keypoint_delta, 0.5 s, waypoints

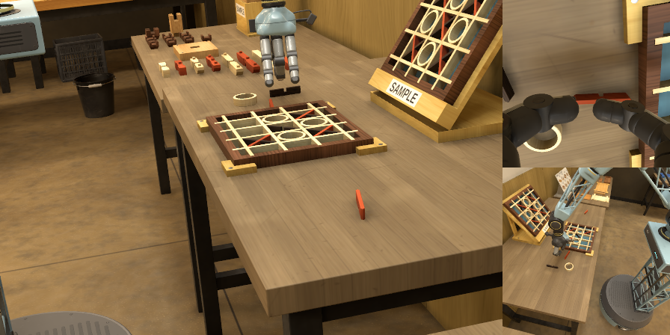R 35 435 1869, 1 100 -10, 1 -10 -100, 13, tips 0 -20 158, 30 124 157, 0 17 160, -30 122 160. Camera 508, -3 34 94, 100 9 0

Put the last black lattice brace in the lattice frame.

R499532604493500508510500501t500500500i500500500m500500501r500503497
